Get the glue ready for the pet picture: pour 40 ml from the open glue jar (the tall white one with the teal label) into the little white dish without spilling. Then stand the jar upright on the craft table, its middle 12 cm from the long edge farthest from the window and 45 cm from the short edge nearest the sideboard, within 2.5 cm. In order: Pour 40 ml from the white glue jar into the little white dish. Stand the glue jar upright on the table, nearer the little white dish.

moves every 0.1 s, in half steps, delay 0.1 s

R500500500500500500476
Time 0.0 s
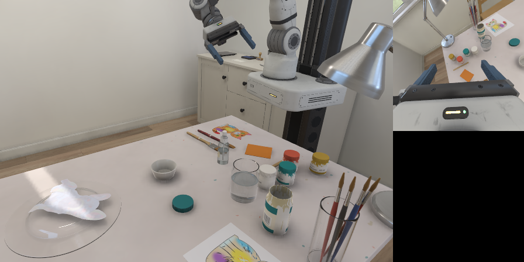C525 R534532462550558436414536465110e565436533

R502508487
R507518468501502503500
R510532445504504506500
R515544425504504509500
R515550411505506512500
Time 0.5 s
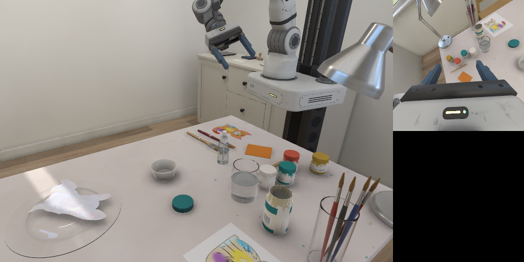C525 R536537454547561436412534467086e564437529

R515552407506508514500
R516552405506508514500
R517552403506508514500
R515552403506508514500
R517552403506508514500
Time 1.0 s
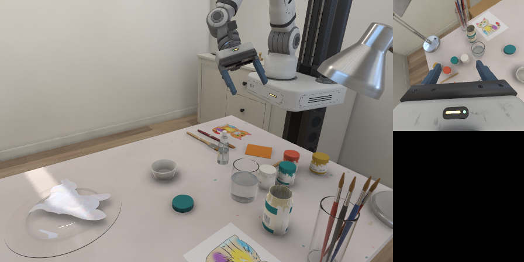C525 R540552428536570438407525474086e562442514

R516550405504508513500
R514550404505508516500
R514552404505508516500
R514552404505508516500
R514554404507510517500
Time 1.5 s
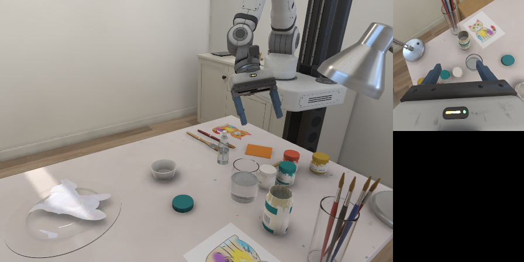C525 R545566402522577440403513482086e563452495

R514556406507510517500
R513556412505508516500
R511558420504506513500
R507552437503504508500
R505542455
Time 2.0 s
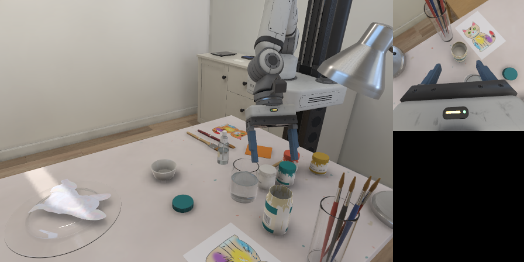C525 R548582379507583444401501489086e568467476

R502524474
hold
R499500497
hold
hold
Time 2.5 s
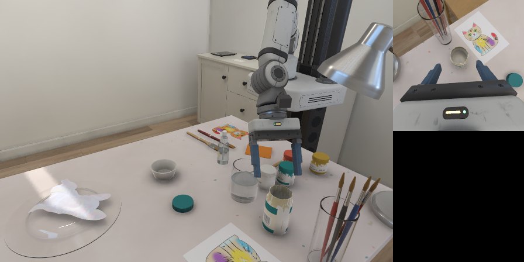C525 R549586374506583444401500489086e568474471

R500514491
R500538478500502500500
R501560462
R502570452
R504564457
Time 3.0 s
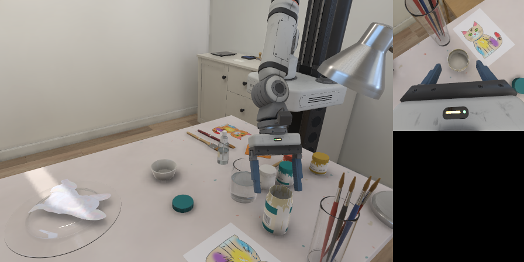C525 R548596368506583444400500490086e567481466

R505548467499500502468
R504528479
R501514489498500499500
R498504495
hold
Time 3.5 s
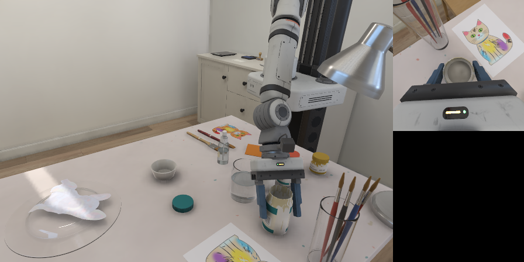C525 R549605362506583444400500490064e567494460

R500500500
hold
hold
R502500501500500500496
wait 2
R500498500
R496486500
R489472499
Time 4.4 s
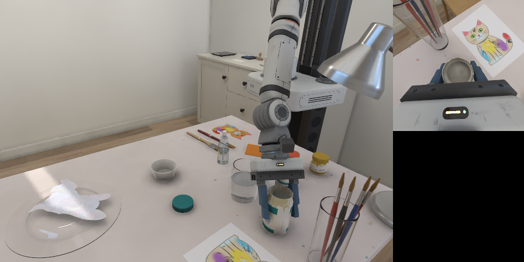C525 R549605362506583444400500490058e567494460

R482466500500502500500
R479468501500504500500
R487482500
hold
R502498501
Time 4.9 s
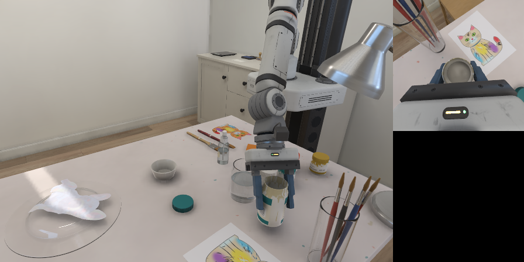C525 R545599362505583444400501492058e566491462

hold
R496494503
R479482503500504500500
R454468506500512500500
R429456516498520499500
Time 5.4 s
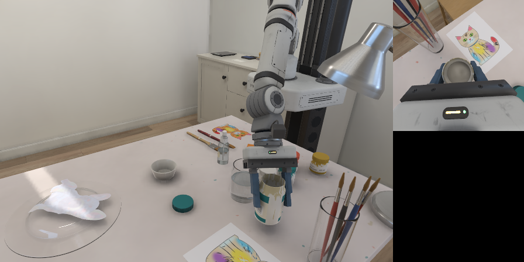C525 R542597362504583444400500494058e565490463

R414456524499526497500
R411464534500530491500
R418474539501530485500
R428484545502528479500
R436490546502526474500
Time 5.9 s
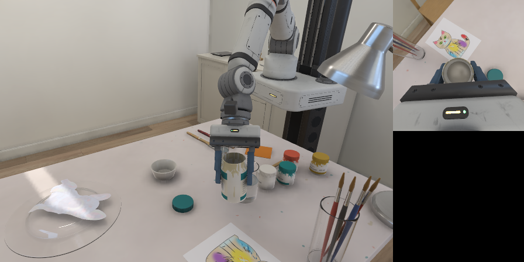C525 R520588370497583444402509519058e557484469

R446498549501524471500
R450502551501522471500
R453506555504520470500
R454510560506520470500
R457514563506518470500
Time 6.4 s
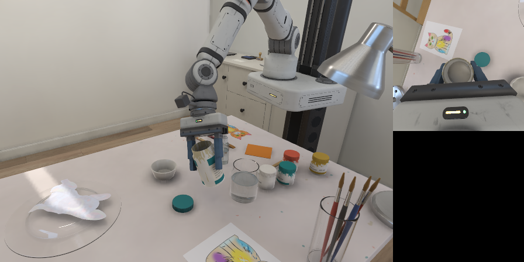C525 R506588384508584446415534540058e546483476

R460518567506516470500
R461522572506516470500
R461524577507512468500
R462526575505508469500
R466528568502506470500
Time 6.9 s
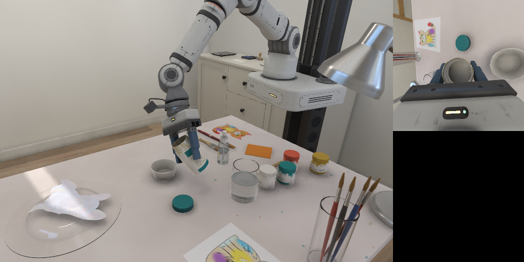C525 R495594404525582449434553553058e533487484

R474522552501504476500
R482514536502500483500
R490506520500500491500
hold
hold
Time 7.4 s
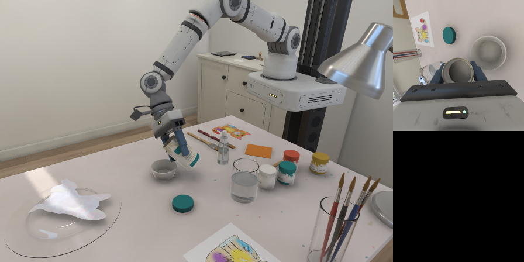C525 R490598414537577448445563555058e524494490

hold
hold
R502498501
R504498500500500491500
R505496498499500479500
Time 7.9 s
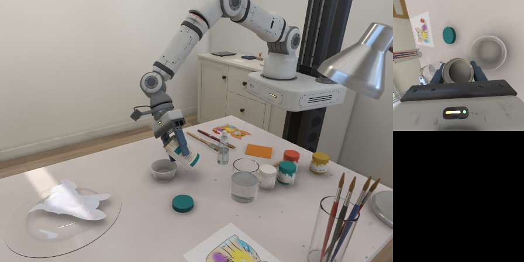C525 R490598414538577448445563555058e524494490

R504494500497500470500
R507492499496500464500
R507492499496500462500
R504492500496500462500
R504494500497500470500
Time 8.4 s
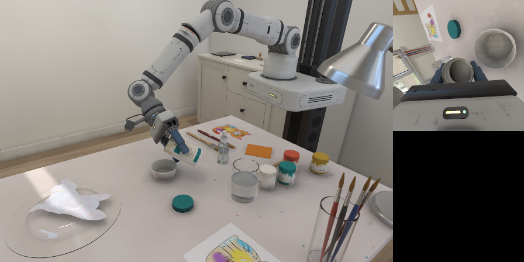C525 R492597414559561447467578553058e518505490

R503496499497500479500
R503498499499500488500
R502498501499500493500
hold
R499498502499500497500
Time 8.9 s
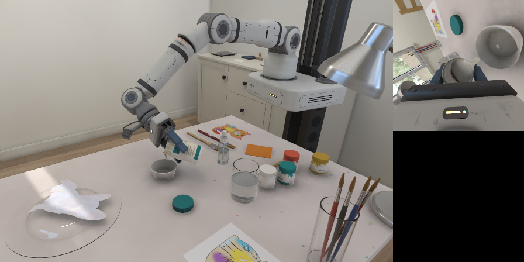C525 R492596413567551446479583552058e516515491

hold
R500500500501500498500
R500498500502500496500
R502498501500500496500
hold
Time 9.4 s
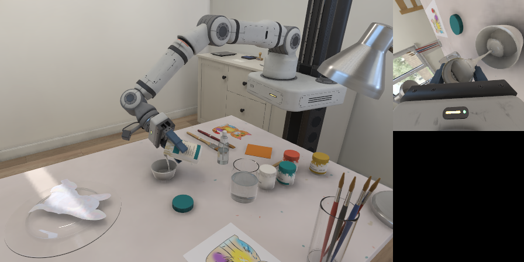C525 R492596414568550447480583552058e515517491

R500498500499500497500
hold
R500498500499500497500
R502498501499500497500
R502498501499500497500
